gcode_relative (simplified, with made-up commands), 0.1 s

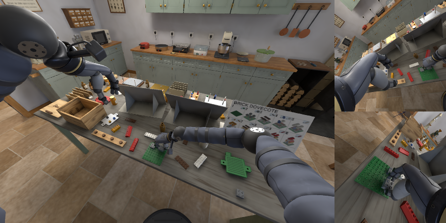R 504 37 40, 0 1 -100, 38 93 1, 25, tips 15 26 124, 24 67 125, 6 67 125, -10 43 56, -22 42 51. L 459 203 482, 0 0 -100, -99 15 0, 43, tips 15 -18 125, 24 -76 125, 6 -76 126, -10 -40 67, -21 -39 59. Base. Head 0 43. Camera 133 0 710, 73 0 -68, 0 -100 0

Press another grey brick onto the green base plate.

T1 G91 G1 X-0.4 Y0.0 Z-2.9 A0.0 B0.0 C0.0 S10.9
T2 G91 G1 X0.0 Y0.0 Z0.0 A0.0 B0.0 C0.0 S43.1
